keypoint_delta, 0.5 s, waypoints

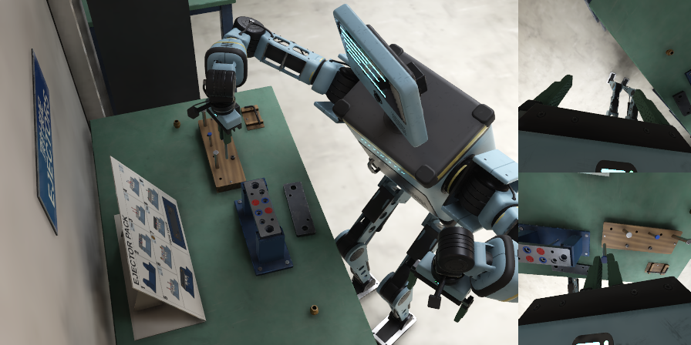R -115 1271 1177, 0 100 1, -56 -1 83, 11. L 373 1232 642, 1 100 0, -74 0 67, 110. Base. Camera 1510, -1 77 64, 100 1 0

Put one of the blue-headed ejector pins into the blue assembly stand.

R587483317495499508508500490 L500500500 B500500500
